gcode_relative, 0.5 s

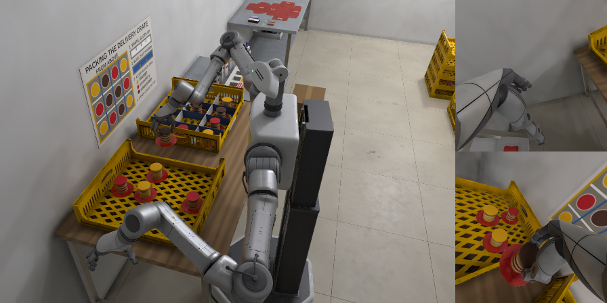R 548 -260 951, 1 0 -100, 87 49 1, 50, tips 13 16 134, 25 83 136, 7 82 136, -11 46 60. L 506 522 1031, 0 0 -100, -99 -17 0, 104, tips 9 10 133, 25 -112 135, 6 -113 135, -11 -113 131. Base. Camera 106 1168 2032, 7 -77 -63, -99 -11 2

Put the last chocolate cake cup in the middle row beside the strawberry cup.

T1 G91 G1 X-20.3 Y-118.8 Z16.5 A0.0 B0.2 C-4.2 S35.6
T2 G91 G1 X-0.2 Y-0.4 Z0.3
